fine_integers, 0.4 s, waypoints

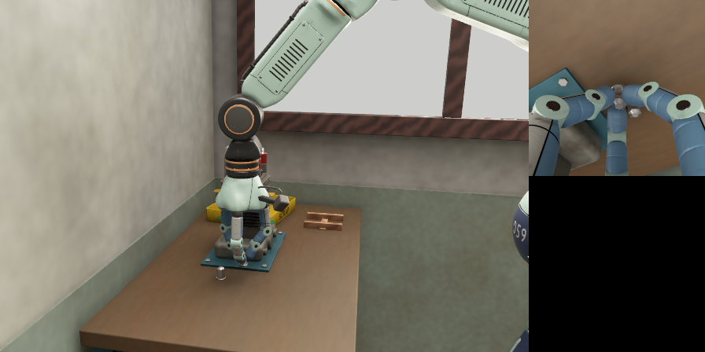R 578 -27 56, -1 -1 -100, 94 34 -1, 8, tips 0 -10 146, 12 7 146, -11 6 146. Base. Camera 520 792 411, 2 -97 -25, -100 -3 1
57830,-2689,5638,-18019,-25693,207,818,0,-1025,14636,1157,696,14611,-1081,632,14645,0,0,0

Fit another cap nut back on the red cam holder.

57908,-2823,19621,-14745,-27688,123,0,0,-23,14150,-169,-62,13878,181,-161,13867,5,-1,0
